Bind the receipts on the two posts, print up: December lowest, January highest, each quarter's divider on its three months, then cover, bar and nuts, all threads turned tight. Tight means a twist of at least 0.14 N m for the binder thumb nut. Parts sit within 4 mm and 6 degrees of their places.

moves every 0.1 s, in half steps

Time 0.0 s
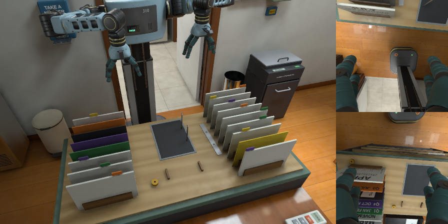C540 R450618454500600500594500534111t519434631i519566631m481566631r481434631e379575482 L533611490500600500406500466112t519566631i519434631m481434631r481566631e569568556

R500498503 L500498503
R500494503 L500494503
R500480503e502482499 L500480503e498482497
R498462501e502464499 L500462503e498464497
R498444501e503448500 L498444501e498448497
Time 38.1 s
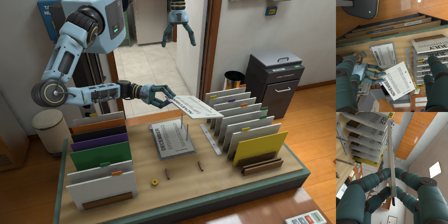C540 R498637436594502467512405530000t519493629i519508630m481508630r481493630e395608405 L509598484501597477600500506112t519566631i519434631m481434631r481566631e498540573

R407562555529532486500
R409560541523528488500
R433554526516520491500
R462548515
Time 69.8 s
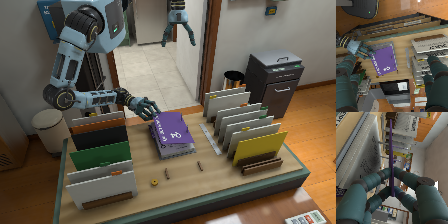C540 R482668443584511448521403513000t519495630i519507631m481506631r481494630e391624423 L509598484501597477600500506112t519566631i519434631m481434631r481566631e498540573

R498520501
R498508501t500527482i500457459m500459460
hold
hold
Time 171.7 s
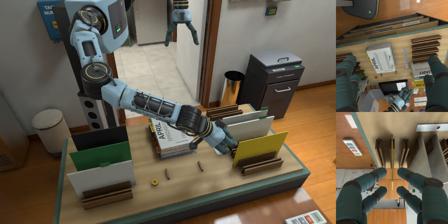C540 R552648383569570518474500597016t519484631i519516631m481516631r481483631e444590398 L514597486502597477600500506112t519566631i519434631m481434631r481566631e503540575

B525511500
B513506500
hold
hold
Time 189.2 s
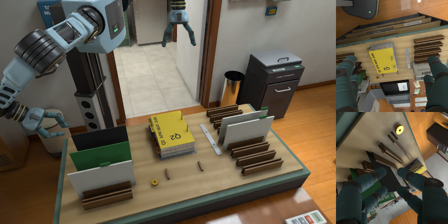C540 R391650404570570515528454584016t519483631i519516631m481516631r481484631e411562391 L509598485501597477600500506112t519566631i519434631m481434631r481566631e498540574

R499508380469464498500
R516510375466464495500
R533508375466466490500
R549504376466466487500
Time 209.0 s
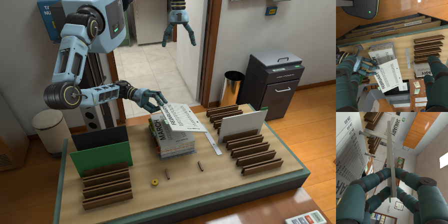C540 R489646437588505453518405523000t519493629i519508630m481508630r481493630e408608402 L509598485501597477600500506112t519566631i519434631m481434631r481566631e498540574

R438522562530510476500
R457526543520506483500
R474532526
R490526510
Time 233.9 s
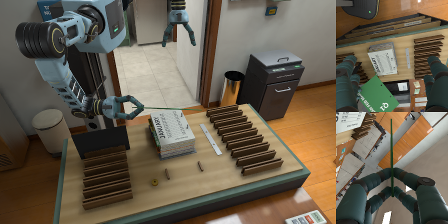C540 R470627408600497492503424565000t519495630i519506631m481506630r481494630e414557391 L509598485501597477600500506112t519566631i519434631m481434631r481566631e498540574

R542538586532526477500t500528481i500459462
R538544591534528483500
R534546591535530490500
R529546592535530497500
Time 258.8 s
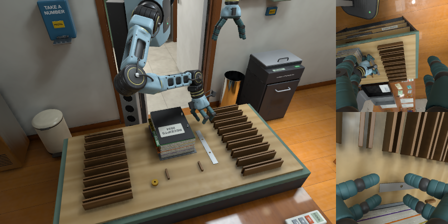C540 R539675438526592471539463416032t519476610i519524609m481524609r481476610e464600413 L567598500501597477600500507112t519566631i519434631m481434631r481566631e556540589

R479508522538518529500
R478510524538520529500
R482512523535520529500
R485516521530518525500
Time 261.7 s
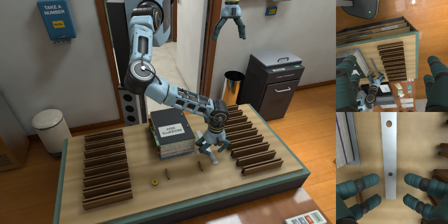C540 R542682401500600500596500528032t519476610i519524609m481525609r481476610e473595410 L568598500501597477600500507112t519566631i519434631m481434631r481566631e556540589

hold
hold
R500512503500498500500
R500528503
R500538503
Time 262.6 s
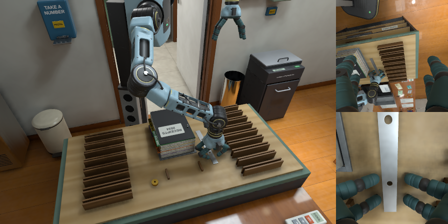C540 R542689401500600500596500529032t519476610i519524609m481525609r481476610e474600412 L568598500501597477600500507112t519566631i519434631m481434631r481566631e556540589

hold
hold
Rt500505500i500495500m500495500r500505500
hold
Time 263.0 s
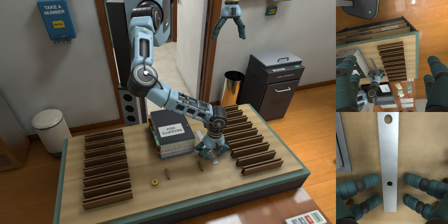C540 R542690401500600500596500529029t519477609i519523609m481523609r481477609e475601413 L567598501501597477600500507112t519566631i519434631m481434631r481566631e556540589

Rt500505500i500495500r500505500
Rt500505500i500495500m500495500r500505500
Rt500505500i500495500m500495500r500505500
Rt500503500i500495500m500495500r500505500
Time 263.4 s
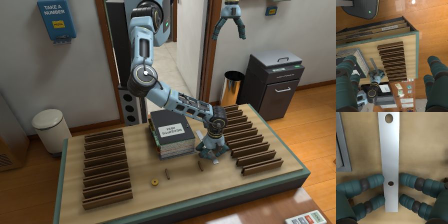C540 R542690401500600500596500529018t519483609i519517609m481518609r481482609e475601413 L567598500501597477600500507112t519566631i519434631m481434631r481566631e556540589

Rt500499500i500495500m500495500r500505500
Ri500495500m500495500r500505500
Rt500501500i500499500m500499500r500501500
Rt500504499i500497498m500497498r500504498
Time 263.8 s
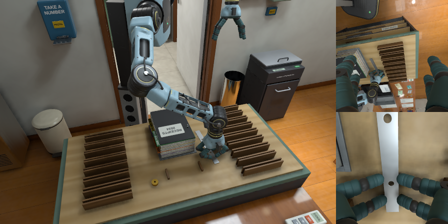C540 R543690401500600500596500529015t519482609i519514609m481515609r481484609e475601413 L568598501501597477600500507112t519566631i519434631m481434631r481566631e556540589

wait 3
Rt500502499i500497499m500496499r500503499 L500500503
Rt500503499i500496498m500496498r500504498
hold
Ri500495497m500494497r500505497
Rt500504498r500506497
hold
Ri500493496m500493496r500507496
hold
Rt500505497i500492495m500491495r500508495
hold
Rt500506496i500491494m500490494r500510494
R497502502
R497490502t500507496i500490493m500489493r500511493
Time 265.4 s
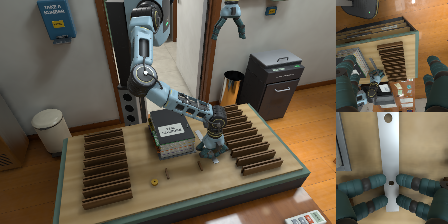C540 R543689401500600500596500529011t519485608i519513608m481514608r481486608e475601412 L567598501501597477600500507112t519566631i519434631m481434631r481566631e556540589

R497472502
R498442504t500508495i500488492m500488492r500512492
R498414504i500487491m500488491r500513491
R498392504t500503498i500493495m500488491r500514489
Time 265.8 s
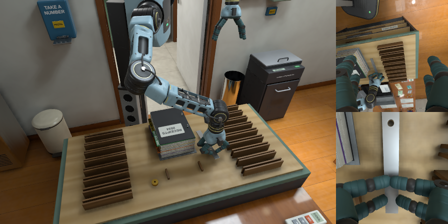C540 R542680401500600500596500529000t519492605i519504602m481513608r481486609e473595410 L568598500501597477600500507112t519566631i519434631m481434631r481566631e556540589

R497382502i500497499
R498396501t500502498m500487489r500515488
R498434501i500497498m500486489
Rt500503498i500496497r500516487
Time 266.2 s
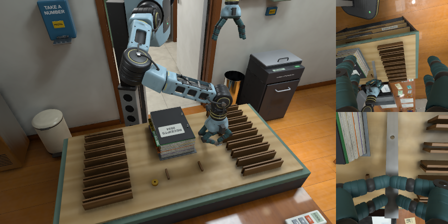C540 R543666401500600500596500529000t519492605i519504603m481513608r481486609e471583407 L568598501501597477600500507112t519566631i519434631m481434631r481566631e556540589

Rt500503497m500485488
Rt500502498i500498498m500487490r500514489
Rt500499501i500502501m500492494r500510493
Rt500495503i500507504m500496498r500505497
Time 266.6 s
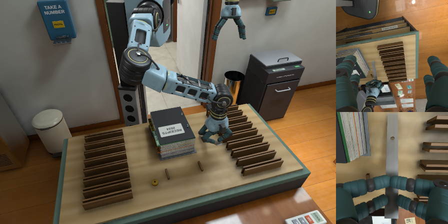C540 R543665401500600500596500529000t519491605i519505603m481513608r481486609e471583407 L568598500501597477600500507112t519566631i519434631m481434631r481566631e556540589

Rt500493504i500509505m500499500r500502499
Rt500496502i500506503m500497498r500504497
Rt500505496i500494495m500488491r500513490
Rt500512490i500484486m500481483r500519482
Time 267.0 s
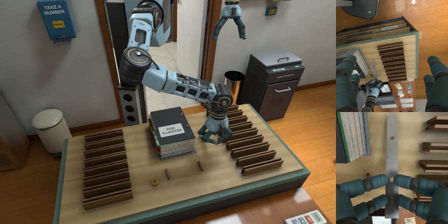C540 R543665401500600500596500529002t519489606i519508605m481513609r481486609e471583407 L568598500501597477600500507112t519566631i519434631m481434631r481566631e556540589

Rr500520482
Rt500506495i500491493m500481482
Rt500502498i500497499m500484487r500517486
Rt500499499i500502501m500488490r500513490
Rt500496501i500506503m500492494r500508494
Rt500493503i500509505m500497498r500503498
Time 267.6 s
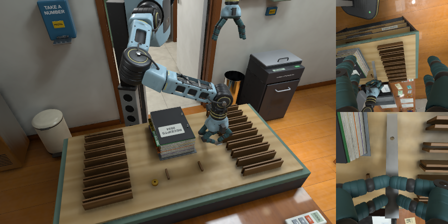C540 R543665401500600500596500529000t519490605i519505602m481514609r481486609e471583407 L568598500501597477600500507112t519566631i519434631m481434631r481566631e556540589

Rt500494503i500509505m500499499r500501499
Rt500502499i500498499m500490492r500511492
Rt500510492i500487489m500482484r500519484
Rt500513488i500482483m500479479r500522478
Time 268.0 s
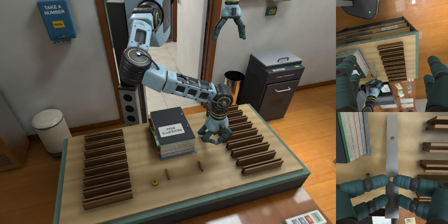C540 R543665401500600500596500529000t519490605i519507604m481514609r481486609e471583407 L568598500501597477600500507112t519566631i519434631m481434631r481566631e556540589

Rt500509492i500487489r500522479
Rt500505495i500495497m500480482r500520481
Rt500502497i500499500m500484486r500517486
Rt500499499i500502502m500487490r500513490
Rt500496501i500506504m500492494r500509494
Rt500494503i500510506m500496498r500504498
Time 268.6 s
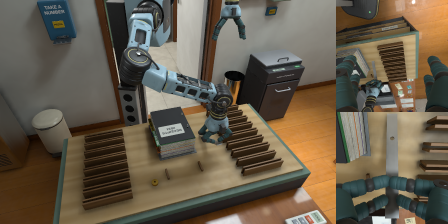C540 R543665401500600500596500529000t519490605i519504602m481514609r481486609e471583407 L568598500501597477600500507112t519566631i519434631m481434631r481566631e556540589

Rt500494503i500511506m500499499r500501499
Rt500502498i500499498m500489492r500511492
Rt500510492i500487488m500482484r500519483
Rt500513489i500482483m500479479r500522479
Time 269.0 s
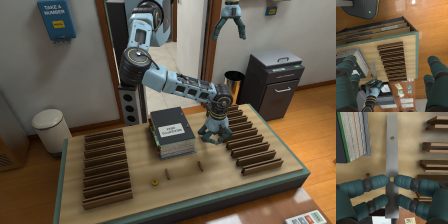C540 R543665401500600500596500529002t519489605i519508603m481514609r481486609e471583407 L568598500501597477600500507112t519566631i519434631m481434631r481566631e556540589

Rt500509492i500487489
Rt500505495i500495498m500480482r500520481
Rt500502497i500499501m500483486r500517486
Rt500499499i500502502m500487490r500513490
Rt500496501i500506504m500492494r500509494
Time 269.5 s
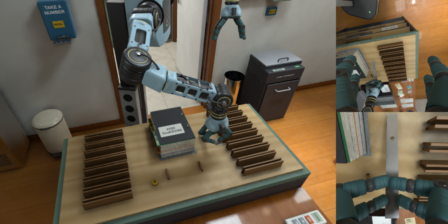C540 R543665401500600500596500529000t519491605i519504601m481514609r481486609e471583407 L568598500501597477600500507112t519566631i519434631m481434631r481566631e556540589

Rt500494503i500510506m500496497r500504497
Rm500497498r500503498
Rt500503498i500497498m500488491r500513491
Rt500511491i500486487m500481482r500520482
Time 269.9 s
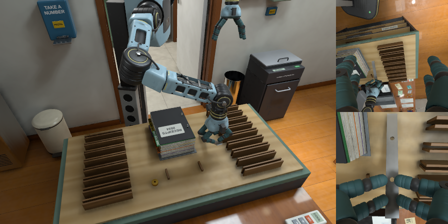C540 R543665401500600500596500529007t519487607i519511606m481514609r481486609e471583407 L568598500501597477600500507112t519566631i519434631m481434631r481566631e556540589

Rt500512489i500483484m500479479r500521479
Rt500508493i500489491
Rt500504495i500495498m500481482r500519482
Rt500501498i500499501m500484487r500516487
Rt500498500i500503503m500488491r500512491
Rt500495501i500507504m500492494r500508494
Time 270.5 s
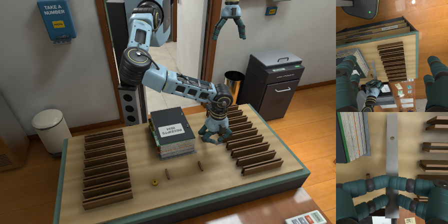C540 R543665401500600500596500529000t519491605i519503601m481514609r481486609e471583407 L568598500501597477600500507112t519566631i519434631m481434631r481566631e556540589

Rt500493503i500511506m500497498r500503498
Rt500497502i500506504m500495497r500505497
Rt500505497i500494496m500486489r500514489
Rt500512490i500484485m500479480r500521480
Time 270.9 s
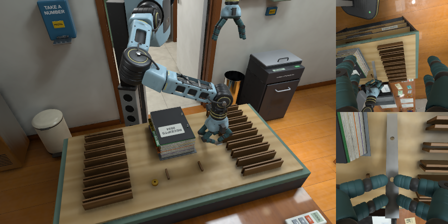C540 R543665401500600500596500529002t519489605i519507604m481514609r481486609e471583407 L568598500501597477600500507112t519566631i519434631m481434631r481566631e556540589

Rt500512490i500484485m500479479r500521479
Rt500508493i500490492
Rt500504496i500496498m500481483r500519483
Rt500501498i500500501m500484487r500516487
Rt500498500i500503502m500488491r500512491
Rt500495502i500507504m500493495r500507495
Rt500493503i500511506m500498498r500502498
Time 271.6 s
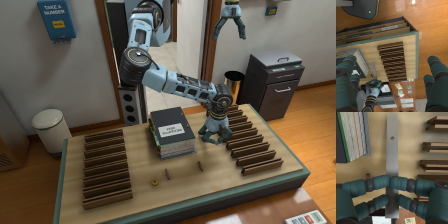C540 R543665401500600500596500529000t519490605i519505602m481514609r481486609e471583407 L568598500501597477600500507112t519566631i519434631m481434631r481566631e556540589

Rt500496502i500507504m500496497r500504497
Rt500504497i500495497m500487490r500513490
Rt500512490i500484486m500480481r500520481
Rt500512490i500483485m500479479r500521479
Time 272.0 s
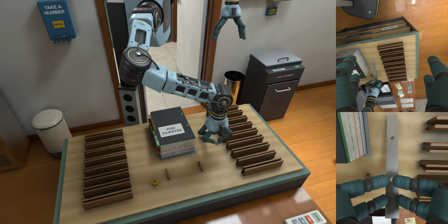C540 R543665401500600500596500529003t519488606i519508604m481514609r481486609e471583407 L568598500501597477600500507112t519566631i519434631m481434631r481566631e556540589

Rt500508493i500489491
Rt500504496i500496498m500481483r500519483
Rt500501498i500500501m500484487r500516487
Rt500498500i500504503m500488491r500512491
Rt500495502i500507505m500493495r500507495
Rt500493503i500511506m500498498r500502498
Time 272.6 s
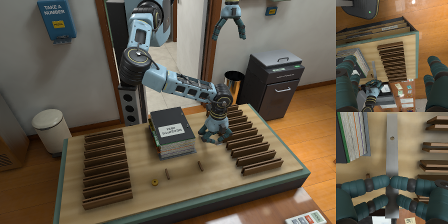C540 R543665401500600500596500529001t519489606i519507604m481514609r481486609e471583407 L568598500501597477600500507112t519566631i519434631m481434631r481566631e556540589

Rt500496502i500507504m500496497r500504497
Rt500505497i500495496m500487490r500513490
Rt500512490i500484485m500480481r500520481
Rt500512489i500483484m500479479r500521479
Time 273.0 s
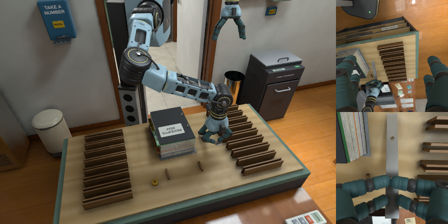C540 R543665401500600500596500529000t519492605i519503600m481514608r481486609e471583407 L568598500501597477600500507112t519566631i519434631m481434631r481566631e556540589

Rt500508493i500489491
Rt500504496i500496498m500481483r500519483
Rt500501498i500500501m500484487r500516487
Rt500498500i500503503m500488492r500512492
Rt500495502i500507505m500493495r500507495
Rt500493503i500511506m500498498r500502498
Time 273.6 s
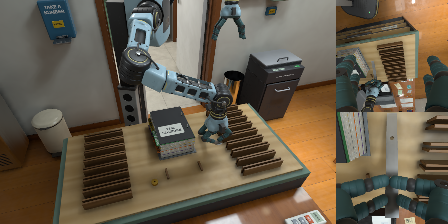C540 R543665401500600500596500529000t519490605i519505602m481514609r481486609e471583407 L568598500501597477600500507112t519566631i519434631m481434631r481566631e556540589

Rt500496502i500507504m500496497r500504497
Rt500504497i500495496m500487490r500513490
Rt500512490i500484485m500480481r500520481
Rt500512489i500483484m500479479r500521479
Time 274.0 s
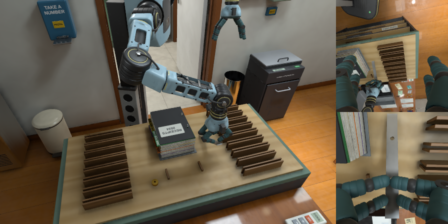C540 R543665401500600500596500529000t519492605i519503600m481514608r481486609e471583407 L568598500501597477600500507112t519566631i519434631m481434631r481566631e556540589

Rt500508492i500489491
Rt500504496i500496499m500481483r500519483
Rt500501497i500500501m500485487r500516487
Rt500499500i500504503m500488492r500512492
Rt500496501i500507504m500493495r500507495
Rt500493503i500511506m500498498r500502498
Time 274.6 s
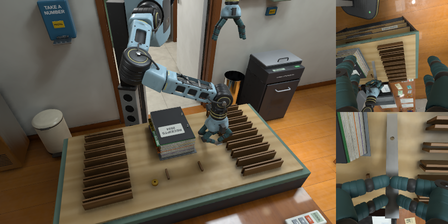C540 R543665401500600500596500529000t519489605i519506603m481514608r481486609e471583407 L568598500501597477600500507112t519566631i519434631m481434631r481566631e556540589

Rt500496502i500507504m500496497r500504497
Rt500504497i500495497m500487490r500513490
Rt500512490i500484486m500480481r500520481
Rt500512490i500483485m500479479r500521479
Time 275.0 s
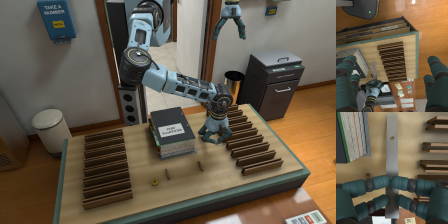C540 R543665401500600500596500529000t519492605i519503600m481514608r481486609e471583407 L568598500501597477600500507112t519566631i519434631m481434631r481566631e556540589

Rt500508492i500489491
Rt500504496i500496498m500481483r500519483
Rt500501498i500500501m500485488r500516488
Rt500498500i500503503m500489492r500512492
Rt500495501i500507504m500493495r500507495
Rt500493503i500511506m500498498r500502498
Rt500496502i500507504m500496497r500504497
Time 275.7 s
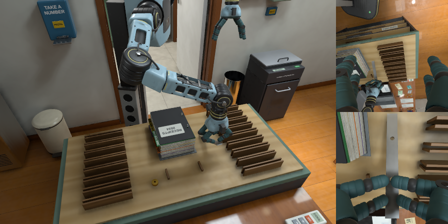C540 R543665401500600500596500529004t519487606i519508604m481514608r481486609e471583407 L568598500501597477600500507112t519566631i519434631m481434631r481566631e556540589

R498500501t500505497i500495496m500487490r500513490
R499512496t500512490i500484486m500480481r500520481
R502526486t500512489i500483484m500479479r500521479
R505542476t500508493i500490492
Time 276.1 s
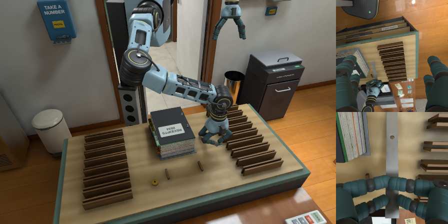C540 R543666401500600500596500529000t519492605i519503600m481514608r481486609e471585407 L568598500501597477600500507112t519566631i519434631m481434631r481566631e556540589

R508552470t500504495i500496498m500481483r500519483
R507558465t500501498i500500501m500484488r500516488
R509560464t500498500i500503503m500488492r500512492
R509562464t500496502i500507505m500493495r500507495
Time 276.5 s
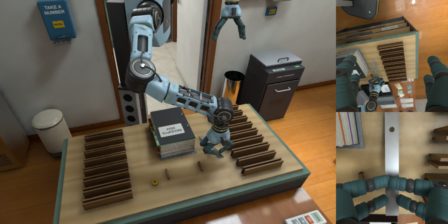C540 R544677395500600501596500529000t519491605i519503601m481514609r481486609e474594410 L568598500501597477600500507112t519566631i519434631m481434631r481566631e556540589

R509560464t500493503i500511506m500498498r500502498
R508552470t500496502i500507504m500496497r500504497
R505542476t500504497i500495496m500487490r500513490
R504530485t500512490i500484486m500480481r500520481
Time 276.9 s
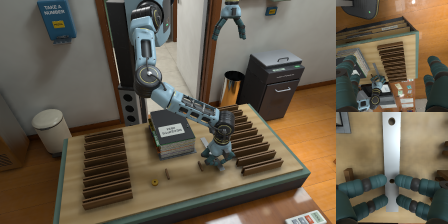C540 R546686389500600501596500529007t519487607i519510606m481512607r481488607e479602413 L568598500501597477600500507112t519566631i519434631m481434631r481566631e556540589

R501522492t500512489i500483484m500481480r500519480
R499512496t500505495i500494493m500492491r500508491
Rt500493501i500510504m500507502r500493502
Rt500484505i500522509m500520508r500480508
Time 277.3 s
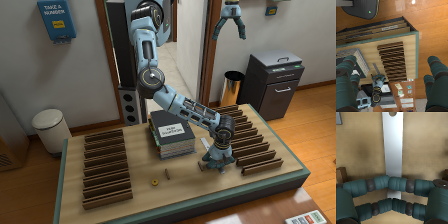C540 R547689388500600500596500529000t519492605i519503600m481505601r481495601e481604415 L568598500501597477600500507112t519566631i519434631m481434631r481566631e556540589

Rt500483505i500523509m500521508r500479508
Ri500517506
Rt500495501r500492502
Rt500499500i500503501m500503501
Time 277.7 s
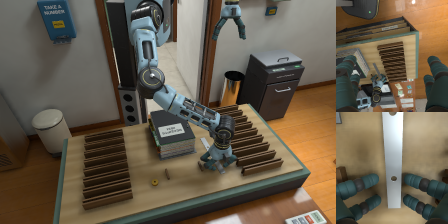C540 R547689387500600500596500529033t519475610i519524609m481525609r481475609e481604415 L568598500501597477600500507112t519566631i519434631m481434631r481566631e556540589

R498496504i500501501
R497484510m500501500
R493470517r500499500
R487462534t500501500m500499500r500501500
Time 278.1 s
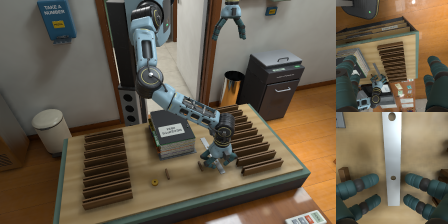C540 R547687388500600500596500529034t519475610i519525609m481525609r481475609e480603414 L568598500501597477600500507112t519566631i519434631m481434631r481566631e556540589

R482464550m500500501r500501500
R480474558r500500501
R482482557r500500501
R488492541r500499500
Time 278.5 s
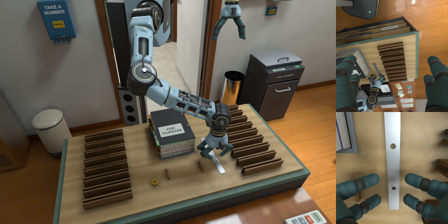C540 R543682397500600499596500529033t519476610i519525609m481525610r481475610e474598411 L567598501501597477600500507112t519566631i519434631m481434631r481566631e556540589

hold
R497498510
hold
Rm500500499
hold
R498504504
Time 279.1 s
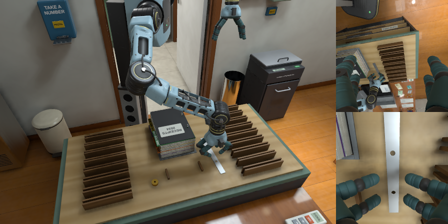C540 R543682399500600500596500529033t519476610i519525609m481525610r481475609e473597411 L568598500501597477600500507112t519566631i519434631m481434631r481566631e556540589

R496518505500498500500
R497530507
R497536507500496500500
R496532505
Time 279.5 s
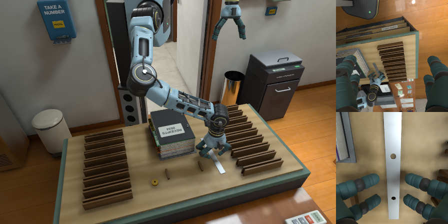C540 R543686400500600500596500529033t519476610i519525609m481525609r481475609e474599412 L568598500501597477600500507112t519566631i519434631m481434631r481566631e556540589

R498524504
R498514501
hold
Ri500499500
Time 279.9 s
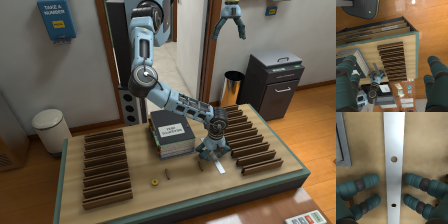C540 R543689400500600500595500530033t519476609i519525609m481525609r481475609e475601413 L567598501501597477600500507112t519566631i519434631m481434631r481566631e556540589

Rr500501500
Rt500505500i500495500m500495500r500505500
hold
Rt500505500m500495500r500505500
